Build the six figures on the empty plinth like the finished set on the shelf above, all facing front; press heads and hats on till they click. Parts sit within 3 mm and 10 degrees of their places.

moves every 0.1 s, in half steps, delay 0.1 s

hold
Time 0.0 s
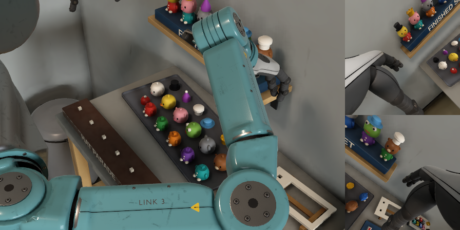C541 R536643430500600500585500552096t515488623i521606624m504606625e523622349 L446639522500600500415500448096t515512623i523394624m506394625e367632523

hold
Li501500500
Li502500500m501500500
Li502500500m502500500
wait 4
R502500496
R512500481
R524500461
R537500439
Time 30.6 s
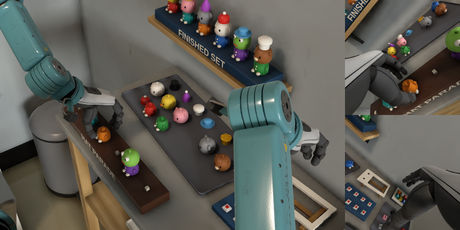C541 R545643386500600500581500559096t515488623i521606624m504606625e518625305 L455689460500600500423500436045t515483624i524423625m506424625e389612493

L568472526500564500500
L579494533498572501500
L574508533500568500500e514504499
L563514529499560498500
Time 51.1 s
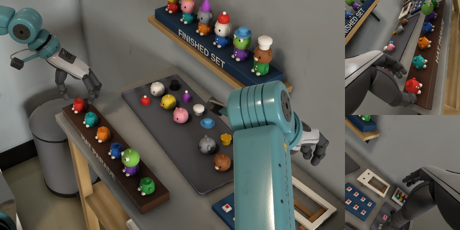C541 R545643386500600500581500559096t515488623i521606624m504606625e518625305 L436686488501600500401501511050t515485625i524421625m507421625e341625488

L580466541500498500500e578484528
L588484545
L592500543500496500500
L593508544
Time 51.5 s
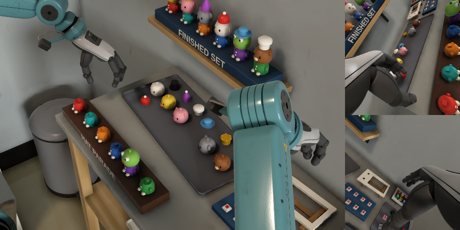C541 R545643386500600500581500559096t515488623i521606624m504606625e518625305 L451680495500600500401500510050t515486625i524421625m507421625e356622493

L594516546
L591520545502496499500
L587526544e599512494
L580532541
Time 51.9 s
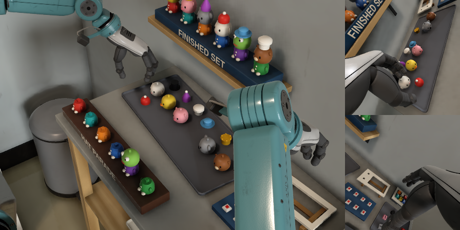C541 R545643386500600500581500559096t515488623i521606624m504606625e518625305 L473683506500600499400500508050t515486625i524421625m507421625e377624495

L560536532503498500500
L539536520
L519522511
hold
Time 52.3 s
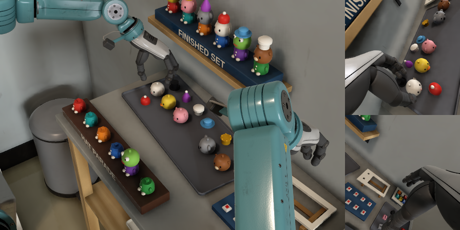C541 R545643386500600500581500559096t515488623i521606624m504606625e518625305 L484690511499600500400499507050t515486625i524421625m507421625e394628492

L501500502
hold
hold
L500522500t500495500i500502500m500503500
L500540500t500493500i500505500m500505500
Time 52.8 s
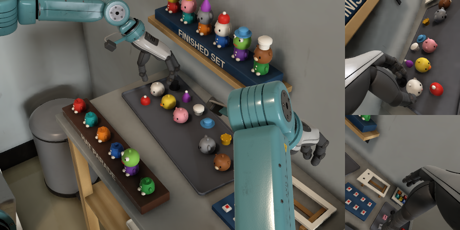C541 R545643386500600500581500559096t515488623i521606624m504606625e518625305 L485691512500600501400500507050t515486625i524421625m507421625e395629492

L500540500m500505500
L500526500t500495500i500504500m500505500
L500514500t500495500i500504500m500505500
L500504500i500504500m500505500
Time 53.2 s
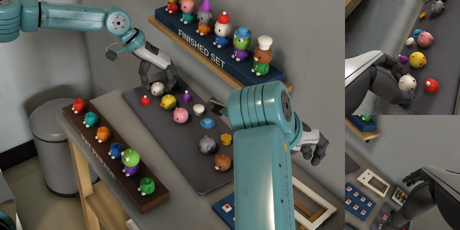C541 R545643386500600500581500559096t515488623i521606624m504606625e518625305 L485698512500600500400500507037t515479625i524426625m507427625e396633491

Lt500501500i500504500m500499500
Lt501491498i500502500m500504499
Lt502475493i499509498m499511496
Lt504462485i498516495m499518493
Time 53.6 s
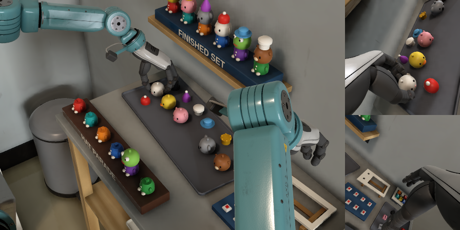C541 R545643386500600500581500559096t515488623i521606624m504606625e518625305 L485698512500600501400500507034t515477624i524428625m507428625e396633491

L500500500t504461483i498519494m499520492
Lt504461483i497520494m499521492
Lt504462484
L499496498
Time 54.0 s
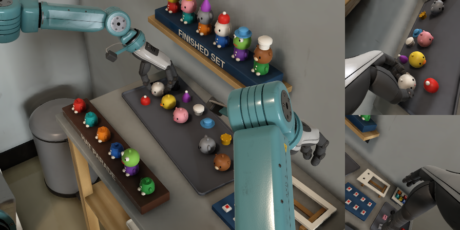C541 R545643386500600500581500559096t515488623i521606624m504606625e518625305 L485698512500600500400500507031t515474624i524428625m506429625e396633491

L496478488499502498500
L492460473
L485450451e463458514
L476454430500502500500e455454514
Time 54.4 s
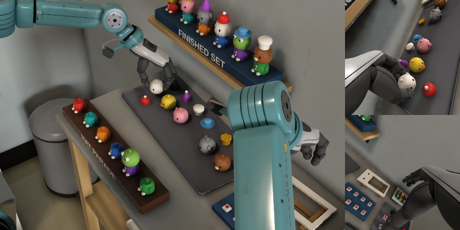C541 R545643386500600500581500559096t515488623i521606624m504606625e518625305 L484693508500600500400500507031t516475624i523428625m505429625e393631492

L470460417
L470468412498504501500
L470472409
L470476409498504501500
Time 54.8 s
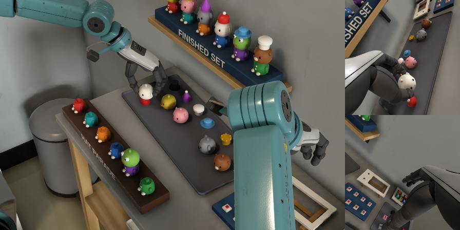C541 R545643386500600500581500559096t515488623i521606624m504606625e518625305 L477685490500600500400500509031t516475624i523428625m505429625e384622495

L470480409
L470482409498504501500e486484501
L470486407e493484501
L470486407500504500500t503462483
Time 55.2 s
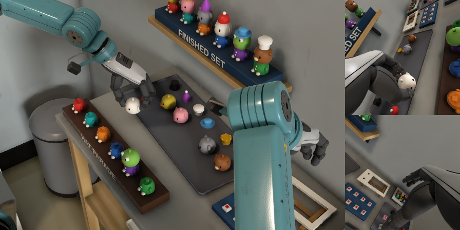C541 R545643386500600500581500559096t515488623i521606624m504606625e518625305 L471680470500600500401500512031t516475624i523428625m505429625e379619495

L471488411
L475490416
L481494431
L488498449
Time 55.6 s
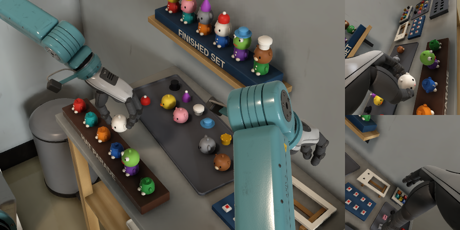C541 R545643386500600500581500559096t515488623i521606624m504606625e518625305 L465678452501600501401500513031t515475624i523428625m505429625e380618495

L495500474
L498500491498502501500
Lt502462484
hold
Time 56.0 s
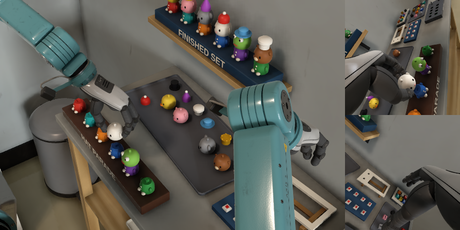C541 R545643386500600500581500559096t515488623i521606624m504606625e518625305 L464678447500600500401500514031t515475624i523428625m505429625e383618495

L501502502
L498514501500506500500
L496526501500514500500
L496530501
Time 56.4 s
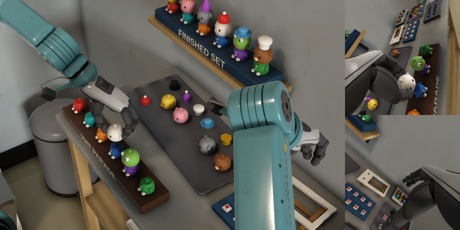C541 R545643386500600500581500559096t515488623i521606624m504606625e518625305 L464680447500600500401500517031t514475624i523428625m505429625e383619495

L497528500500504500500e500508500
L500522500
L500520500
L500522500
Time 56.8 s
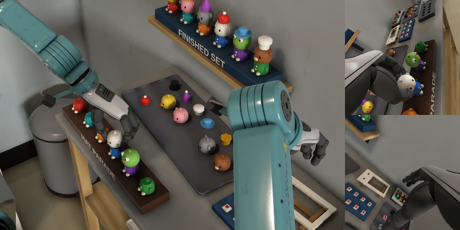C541 R545643386500600500581500559096t515488623i521606624m504606625e518625305 L463684447501600500402500521031t514475624i523428625m505429625e382620495

L500526500
L498526501t506461483m500520492
hold
hold
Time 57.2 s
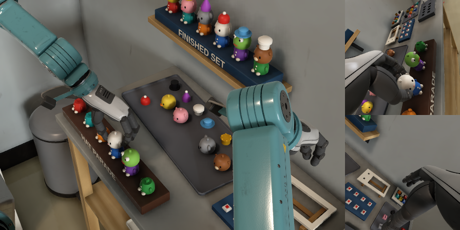C541 R545643386500600500581500559096t515488623i521606624m504606625e518625305 L464685447501600500402501521031t513475624i523429625m506429625e382621495

L498524501
L498526501
L498528501
L497530502
hold
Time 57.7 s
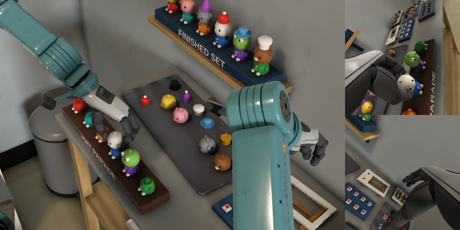C541 R545643386500600500581500559096t515488623i521606624m504606625e518625305 L464685447501600500402501521031t514475624i523430624m506430624e383622495

hold
Lt506458482i498520495m500520493
L497530502t507457480i498520494m500521492
Li498521494
L498530501
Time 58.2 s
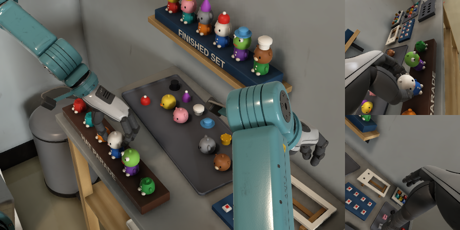C541 R545643385500600500581500559096t515488623i521606624m504606625e518625305 L464685447502600500402502521031t514475624i523430625m506430624e382622495

hold
hold
L497518500t504466487i498516496m499516494
L496512501t501488497i499505499m500506498
L498508501t500501500i500499500m501500500
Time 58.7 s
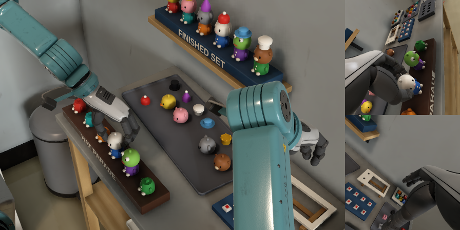C541 R545643386500600500581500559096t515488623i521606624m504606625e518625305 L464686447501600500402501521031t514475624i524429625m506430624e383622495

L498506501t500501500i500499500m500499500
L497504500t500501500i500499500m500499500
Lt500501500i500498500m500498500
L500500500t500506500i500494500m500495500
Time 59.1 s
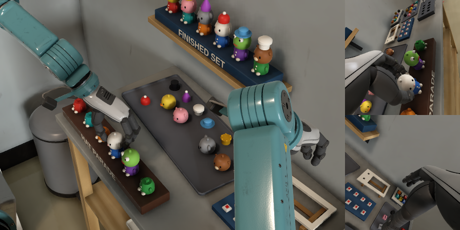C541 R545643386500600500581500559096t515488623i521606624m504606625e518625305 L463686447500600500402500521036t514478624i524427625m506427625e383622495

L500494500t501510500i500491500m500490500
L500472500t501507500i500494500m500493500
L504450499i500498500m500498500
L533444494500498500500i500501501m500501501e531464494
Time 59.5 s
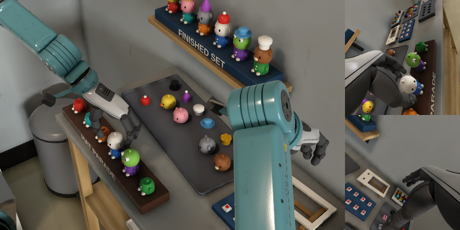C541 R545643386500600500581500559096t515488623i521606624m504606625e518625305 L463682447500600500402500520052t515486624i524419625m506419625e382621495

L564454488500496500500
L585476485500494500500i500501500
L595496485500494500500
L597512485500494500500
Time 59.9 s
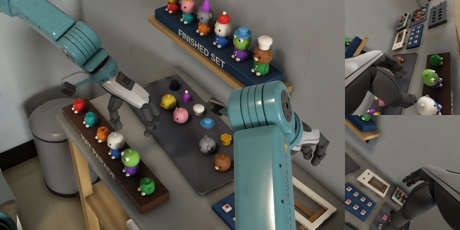C541 R545643386500600500581500559096t515488623i521606624m504606625e518625305 L475674445500600500402500518052t515487624i524420626m506420626e393615493

L597520485499492498500
L597524488500492497500e580512460
L597528491500494497500
L595532495502494499500
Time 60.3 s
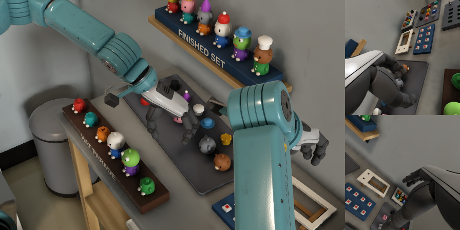C541 R545643386500600500581500559096t515488623i521606624m504606625e518625305 L496678442500600500401500513052t515487624i524421625m506420626e412617485

L593536496502494499500
L590538501502494499500
L582540507
L565536512500496497500
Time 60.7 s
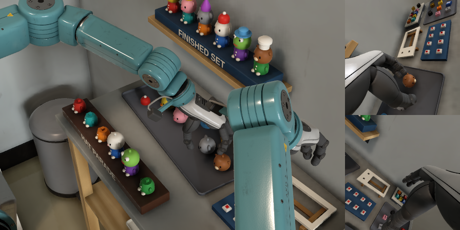C541 R545643386500600500581500559096t515488623i521606624m504606625e518625305 L518686441499600500400499508052t515487624i524421625m506420626e427623474

L545528516
L523516513
hold
L501502502
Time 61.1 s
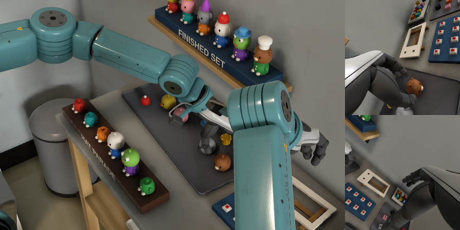C541 R545643386500600500581500559096t515488623i521606624m504606625e518625305 L526690443500600500400500507052t515487624i524421625m506420626e434629466

hold
L500504500t500497500i500503500m500503499
L500522500t500495500i500505500m500505499e502504496
L500538500m500505500
L500538500t500496500i500505500m500504500
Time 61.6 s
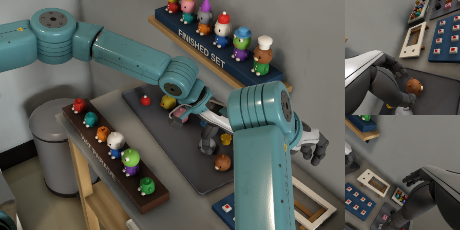C541 R545643386500600500581500559096t515488623i521606624m504606625e518625305 L526692443500600500400500507047t515484624i524423625m506423625e434629465

L500528500t500497500i500505500m500504500
L500514500t500497500i500505500m500505500
Lt500497500i500504500
Lt500502500i500499500m500504500
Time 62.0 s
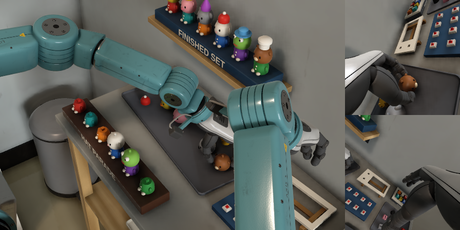C541 R545643386500600500581500559096t515488623i521606624m504606625e518625305 L526698443500600500400500507037t515481624i524429625m506428625e434632464

Lm500502500
Lt501485497i499507498m500506498
L500500500t503470492i498515496m500512495
Lt502474494i499513497
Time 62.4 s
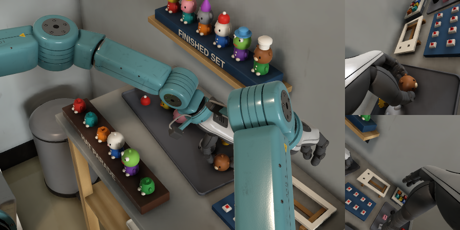C541 R545643386500600500581500559096t515488623i521606624m504606625e518625305 L526698443500600500400500507034t515479624i523430625m506431625e434633464

Li499513497
Lt502474493i499514497m499512496
L497496500t502473492
L484482489500502500500
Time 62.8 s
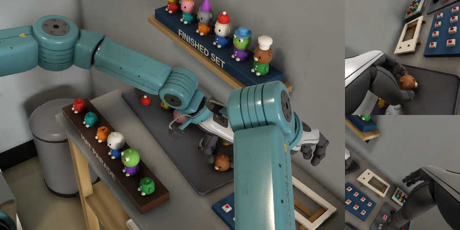C541 R545643386500600500581500559096t515488623i521606624m504606625e518625305 L526698443500600500400500507032t515478624i524431625m506432625e434633464

L467468480500504500500
L448458469500508500500
L432454462498512501500e463458544
L424456458498514501500t503470490i497516495m500514494
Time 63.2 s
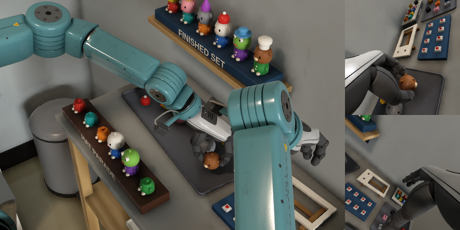C541 R545643386500600500581500559096t515488623i521606624m504606625e518625305 L518691438501600500401501511032t515478624i524431625m506431625e430628470

L420460456498514501500t504466488i497518494m499516493
L417464456500514500500t504463485i497520493m499518492
L417468456501514502500t504463486e464472528
L418472457500514503500e467472523
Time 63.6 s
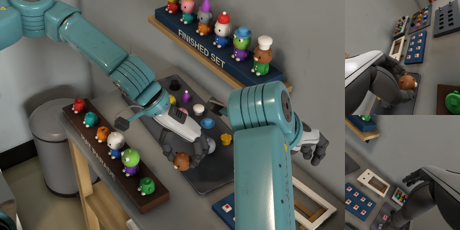C541 R545643386500600500581500559096t515488623i521606624m504606625e518625305 L503684430501600500402501520031t515478624i524431625m505432624e421621479

L422476462500512503500e470478521
L435482469498508501500e477488516
L454488477
L475494487t504466487i498519494m500516494
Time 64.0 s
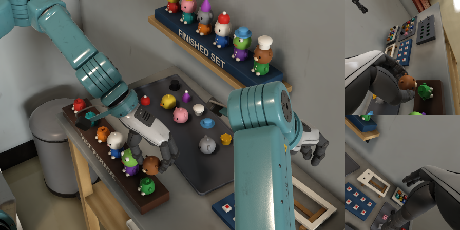C541 R545643386500600500581500559096t515488623i521606624m504606625e518625305 L485678421501600500404501528031t515478624i523431625m505432624e415616483

Lt503473492i498515496m500512496
Lt503474492i498514496
hold
hold
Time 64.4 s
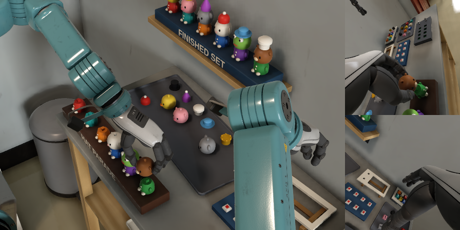C541 R545643386500600500581500559096t515488623i521606624m504606625e518625305 L483678420500600500404500528032t515478624i523430625m506432625e414616484

hold
L501516502500502500500
L501528502497504500500
L500530500
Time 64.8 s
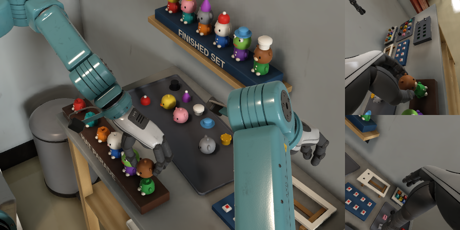C541 R545643386500600500581500559096t515488623i521606624m504606625e518625305 L483680420500600499404500529032t515478624i523430625m506432625e414617484

L500526500
L500522500
L500518500
L500518500t502470490i499517495m500513495
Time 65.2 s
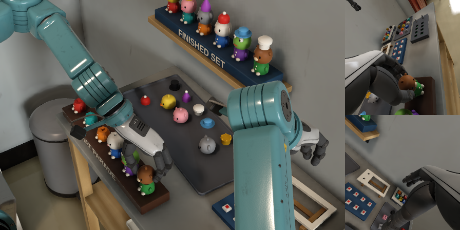C541 R545643386500600500581500559096t515488623i521606624m504606625e518625305 L483684420501600498405501530032t515478624i523430625m506432625e414621484

L500518500t503466488i498518494m500515494
Lt503462486i498520494m500516494
hold
hold
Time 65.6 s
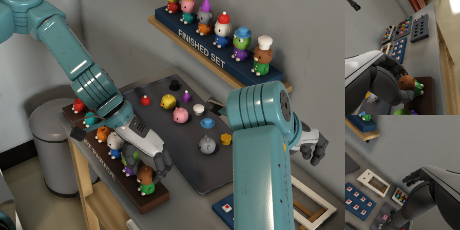C541 R545643386500600500581500559096t515488623i521606624m504606625e518625305 L483685420501600498405501530031t514478624i524431625m506432624e414622484

L498516501i497519494
L498518501
L498520501
L498522501
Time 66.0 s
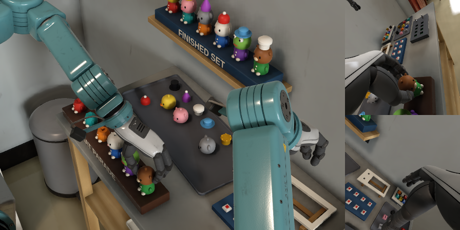C541 R545643386500600500581500559096t515488623i521606624m504606625e518625305 L483685420501600498405502530031t513478624i524432625m506432624e414622484

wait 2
L498518501
hold
L498516501t504470491i498514496m499513495
L498512501t501490498i499505499m500504499
L498508501t500501500i500499500m500499500
L498506501t500501500i500499500
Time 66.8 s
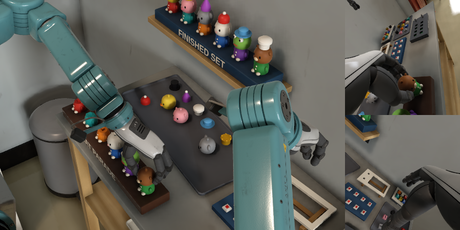C541 R545643386500600500581500559096t515488623i521606624m504606625e518625305 L483686420501600498405501530032t513479624i524431625m506432624e414622484

L498502501t500501500i500498500m500498500
Lt500502500i500498500m500498500
Lt501505500i500494500m500494500
L501498502t502507500i500492500m500492500
